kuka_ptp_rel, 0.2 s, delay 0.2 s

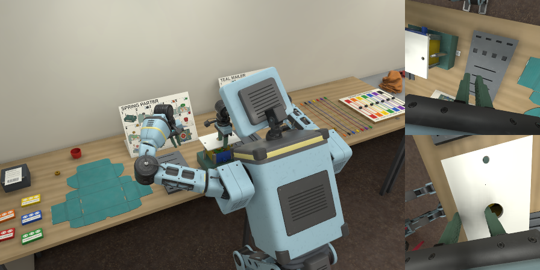R joints 137 0 -87 86 -75 94 -3, 445 81 967, 0 -1 -100, 100 -1 0, 45. L joints 144 65 -90 103 115 -98 42, 473 323 1018, -1 -25 -97, 0 97 -25, 12. Torso joints 328. Base. Camera -766 738 2002, 74 -33 -58, -42 -91 -1

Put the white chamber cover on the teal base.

R: PTP_REL {A1 0.10, A2 -0.16, A3 -0.10, A4 0.13, A5 -0.16, A6 -0.04, A7 0.25}
R: GRIP(31.0)
